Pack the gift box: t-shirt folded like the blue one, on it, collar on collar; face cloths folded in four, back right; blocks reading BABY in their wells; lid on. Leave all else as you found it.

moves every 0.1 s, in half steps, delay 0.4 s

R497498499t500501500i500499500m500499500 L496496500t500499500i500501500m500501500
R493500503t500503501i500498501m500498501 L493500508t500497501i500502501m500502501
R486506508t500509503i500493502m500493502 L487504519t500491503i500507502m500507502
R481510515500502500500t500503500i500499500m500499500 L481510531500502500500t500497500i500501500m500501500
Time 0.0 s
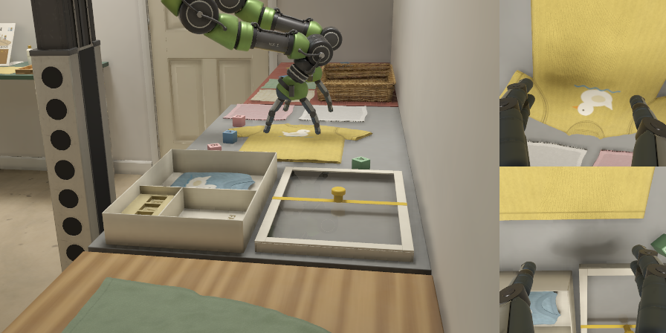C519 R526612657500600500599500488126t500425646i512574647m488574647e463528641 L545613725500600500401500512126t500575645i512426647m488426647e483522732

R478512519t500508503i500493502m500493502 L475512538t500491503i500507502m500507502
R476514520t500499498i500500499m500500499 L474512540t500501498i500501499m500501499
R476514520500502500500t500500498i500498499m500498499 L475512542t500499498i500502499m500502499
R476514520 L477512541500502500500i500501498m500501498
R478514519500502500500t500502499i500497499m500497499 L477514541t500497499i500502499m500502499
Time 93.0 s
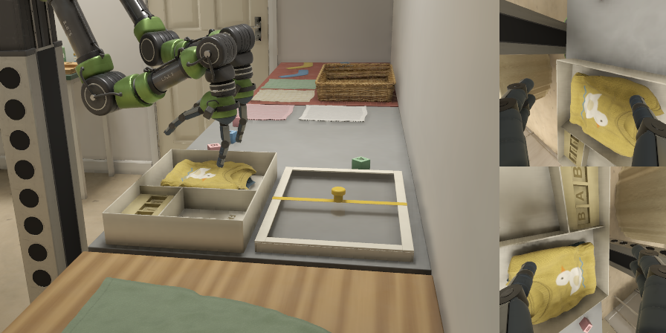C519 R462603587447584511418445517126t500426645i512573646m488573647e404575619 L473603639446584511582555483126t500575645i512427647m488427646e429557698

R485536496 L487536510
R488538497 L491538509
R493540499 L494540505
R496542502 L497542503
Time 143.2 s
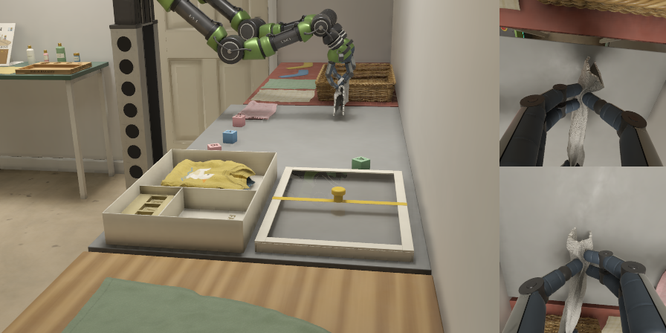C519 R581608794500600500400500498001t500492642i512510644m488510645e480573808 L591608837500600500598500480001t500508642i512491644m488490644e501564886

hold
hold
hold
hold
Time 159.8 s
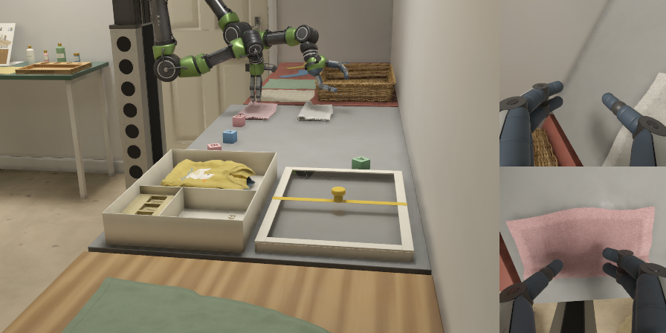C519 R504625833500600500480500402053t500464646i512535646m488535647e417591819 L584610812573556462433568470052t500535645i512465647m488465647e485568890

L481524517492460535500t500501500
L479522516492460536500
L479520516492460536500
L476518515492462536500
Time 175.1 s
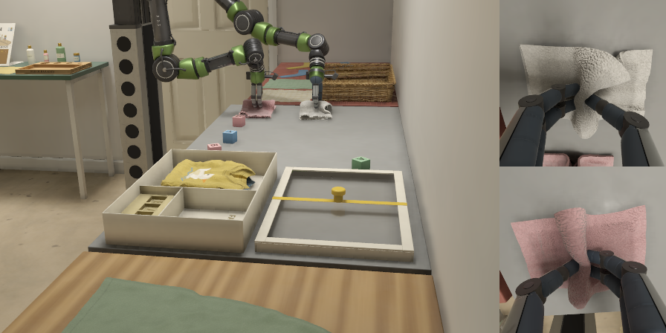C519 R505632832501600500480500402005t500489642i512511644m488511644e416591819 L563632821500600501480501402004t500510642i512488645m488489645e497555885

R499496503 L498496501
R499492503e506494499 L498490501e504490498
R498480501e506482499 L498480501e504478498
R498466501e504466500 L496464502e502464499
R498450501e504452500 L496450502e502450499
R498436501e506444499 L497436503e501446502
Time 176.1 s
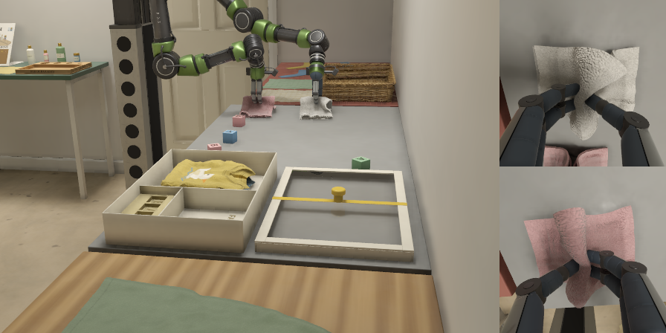C519 R505628832500600500480500402005t500489642i512511644m488511644e416587819 L563627821500600501480501402004t500510642i512488645m488489645e496552885

R499444503e504442500 L498442501e504438498
R498444501e504442500 L498442501e504438498
R498442501e504442500 L498442501e504438498
R498442501e504442500 L496440502e504438498
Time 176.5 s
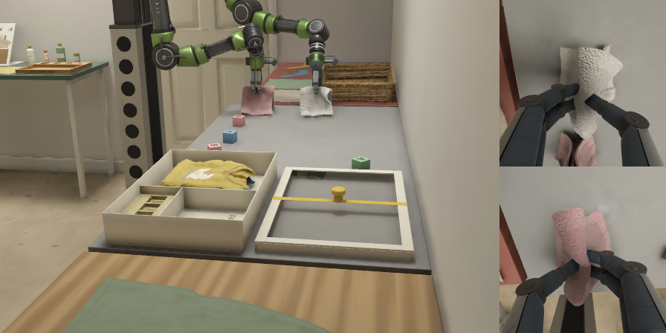C519 R505617832500600500480500402005t500489642i512511644m488511644e416578819 L563617821500600501480501402004t500510642i512488645m488489645e496544886

R498442501e504442500 L497440503e504438498
R498442501e504442500 L497440503e504438498
R498444501e504442500 L497442503e504438498
R498442501e504442500 L498442501e504438498
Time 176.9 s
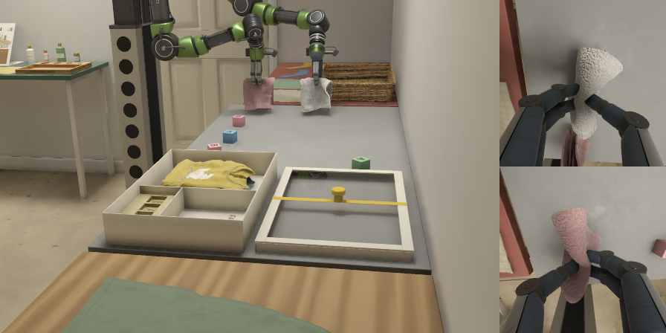C519 R505608832500600500480500402005t500489642i512511644m488511644e416569819 L563608821500600501480501402004t500510642i512488645m488489645e496535886

R498444501e504442500 L498442501e504438498
R499450503e504442500 L498448501e505436498
R499460503e502448499 L496460502e507438497
L497476503
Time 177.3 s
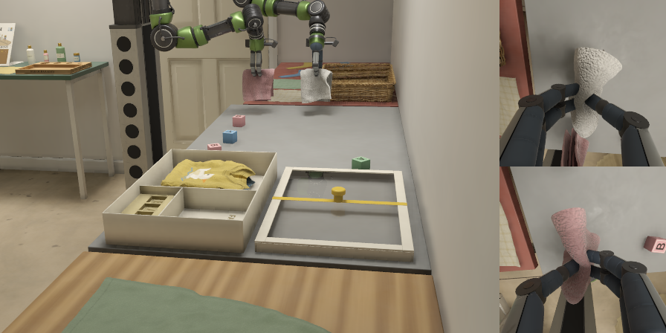C519 R505601832500600500480500402005t500489642i512511644m488511644e416560819 L563600821500600501480501402004t500510642i512488645m488489645e496526886

hold
hold
hold
hold
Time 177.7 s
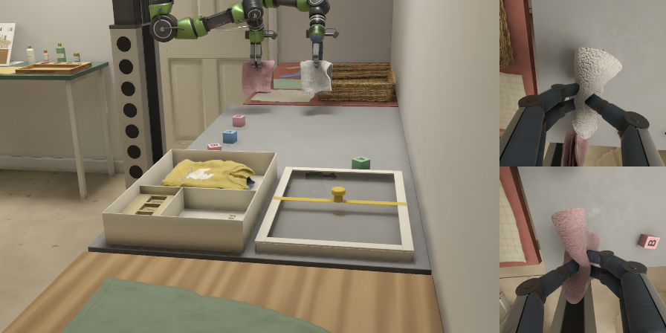C519 R505593832500600500480500402005t500489642i512511644m488511644e416552819 L563592821500600501480501402004t500510642i512488645m488489645e496517886

hold
L496496502
R496498502
hold
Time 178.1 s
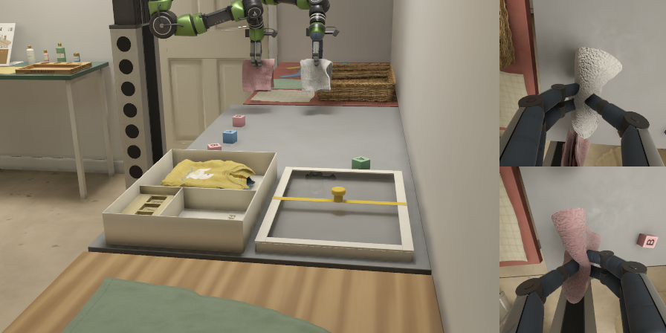C519 R505591832500600500480500402005t500489642i512511644m488511644e416550819 L563590821500600501480501402004t500510642i512488645m488489645e497515886

hold
hold
hold
hold
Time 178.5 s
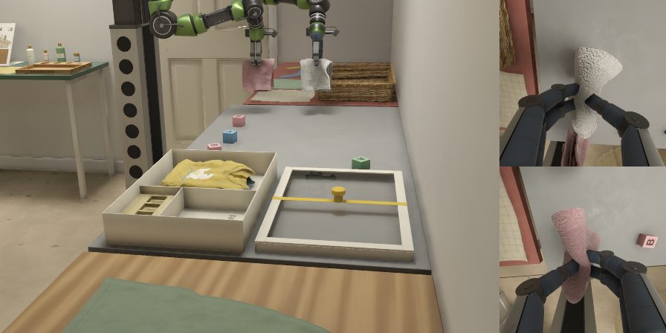C519 R505591832500600500480500402005t500489642i512511644m488511644e416550819 L563590821500600501480501402004t500510642i512488645m488489645e497515886

hold
R506496489 L491494519
R512494477 L485492540
R519492465 L479490556
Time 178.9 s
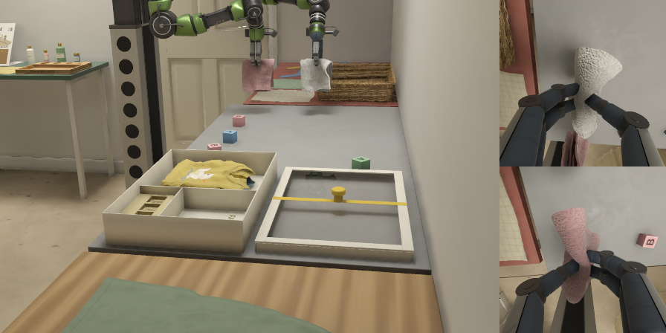C519 R505591832500600500480500402005t500489642i512511644m488511644e416550819 L563590821500600501480501402004t500510642i512488645m488489645e497515886

R522490461 L477488561
R521490460 L478488563
R521492460 L478490563
R521492460 L478490563
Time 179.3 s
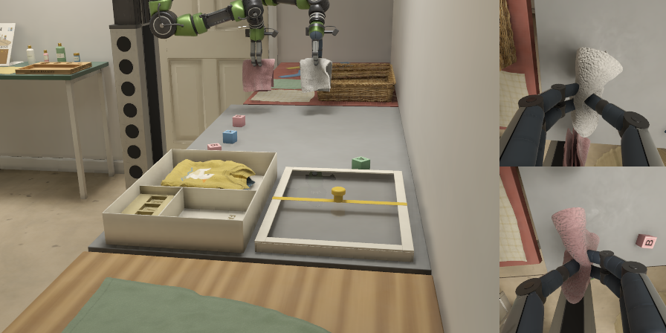C519 R506590831500600500480500402005t500489642i512511644m488511644e417550819 L562590823500600501480501402004t500510642i512488645m488489645e495517887

R521492460 L478490563
R520492458 L478488563
R523490459 L478488563
R521492460 L478488563
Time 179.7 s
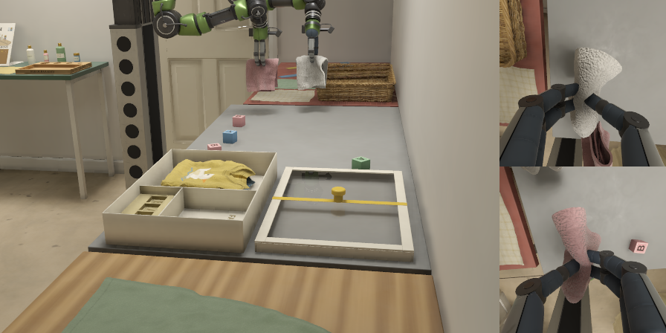C519 R509589825501600500480500402005t500489642i512511644m488511644e421549818 L559588832500600501480501402004t500510642i512488645m488489645e489526894

R521490460 L478490563
R521490460 L476490564
R520492458 L478490563
R521490460 L478488563
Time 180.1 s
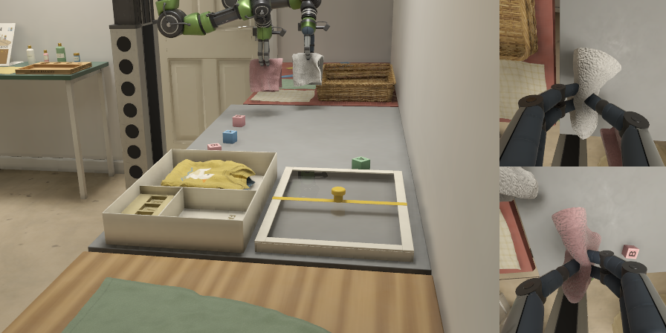C519 R513588818500600500480500402005t500489642i512511644m488511644e425549817 L556587842500600501480501402004t500510642i512488645m488489645e484532900

R519492460 L478490558
R515492471 L482492543
L489494525
hold
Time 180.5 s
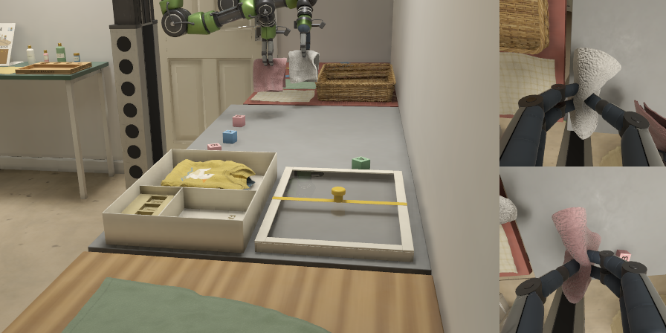C519 R516587812500600500480500402005t500489642i512511644m488511644e430548815 L553586851500600501480501402004t500510642i512488645m488489645e479537906

hold
hold
hold
hold
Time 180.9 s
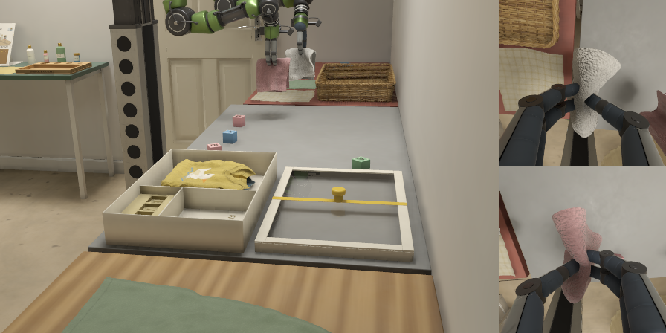C519 R519586807500600500480500402005t500489642i512511644m488511644e434547813 L551585858500600500480500402004t500510642i512488645m488489645e475539910

hold
B500497500
B500494500
B500489500
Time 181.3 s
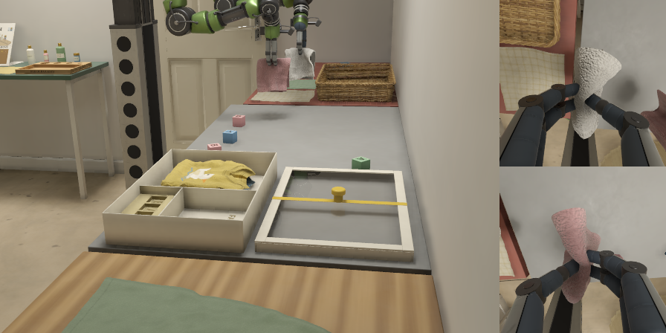C519 R519586806500600500480500402005t500489642i512511644m488511644e434547813 L550584859500600501480501402004t500510642i512488645m488489645e475539910

B500485500
B500481500
B501477500
B501473500
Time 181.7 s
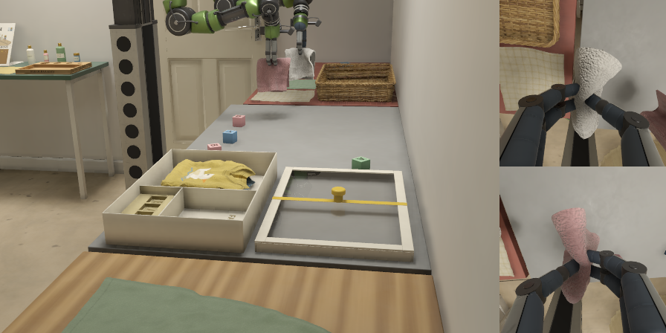C519 R519586806500600500480500402005t500489642i512511644m488511644e434547812 L550584858500600501480501402004t500510642i512488645m488489645e475539909

B501469500
B500466499
B500462499
B500459500
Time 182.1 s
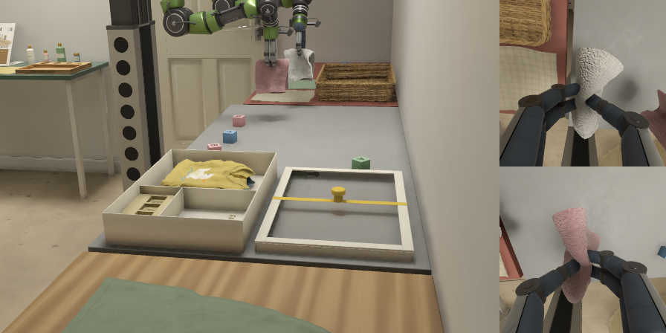C519 R518586798500600500480500402005t500489642i512511644m488511644e432547804 L549584851500600501480501402004t500510642i512488645m488489645e473539901

B501455500
B501452500
B501449499
B501446500
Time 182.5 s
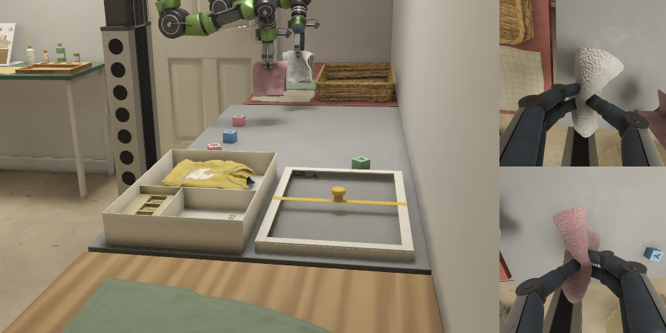C519 R515586784500600500480500402005t500489642i512511644m488511644e429547790 L546584837500600501480501402004t500510642i512488645m488489645e471539888

B501443500
B501441500
B500439499
B500436499
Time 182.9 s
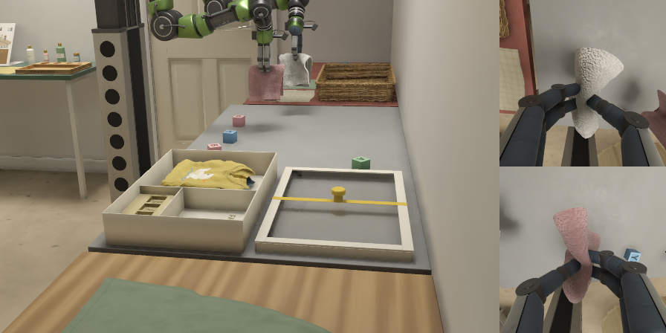C519 R511586765500600500480500402005t500489642i512511644m488511644e425547771 L542584817500600501480501402004t500510642i512488645m488489645e467539868

B501434499
B501432500
B501431500
B501430500
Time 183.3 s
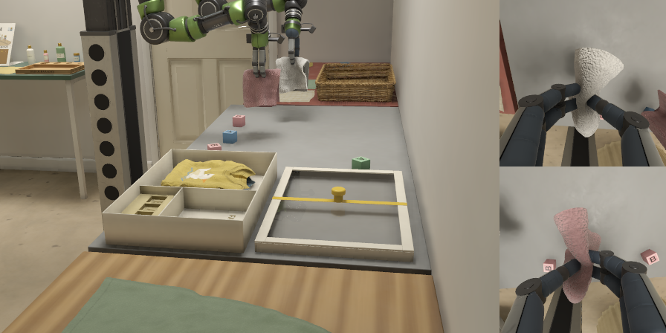C519 R506586740500600500480500402005t500489642i512511644m488511644e420547747 L537584793500600501480501402004t500510642i512488645m488489645e462539844

B501429499
B501428499
B501427499
B501427500
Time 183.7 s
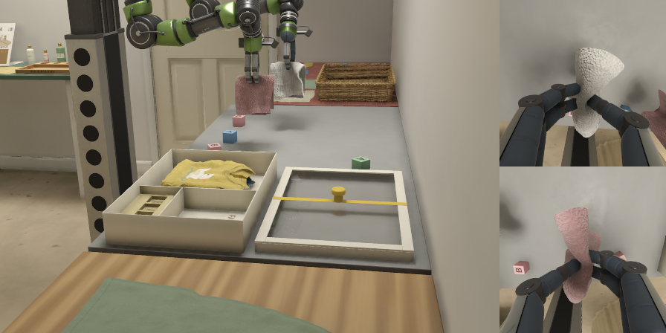C519 R499586712500600500480500402005t500489642i512511644m488511644e414547719 L531584765500600501480501402004t500510642i512488645m488489645e456539816

B501426500
B501427500
B501427499
B501428499
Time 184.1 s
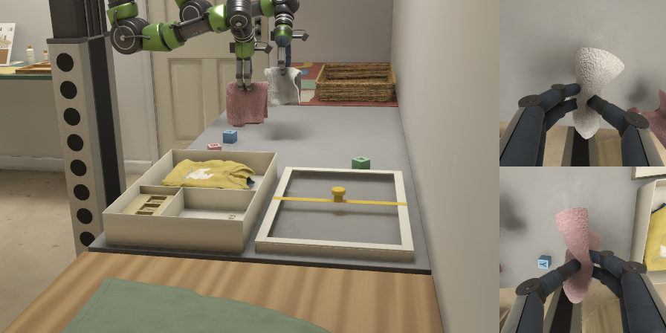C519 R494586686500600500480500402005t500489642i512511644m488511644e407547690 L525584739500600501480501402004t500510642i512488645m488489645e449539786

B501428499
B501430500
B501431500
B501432500
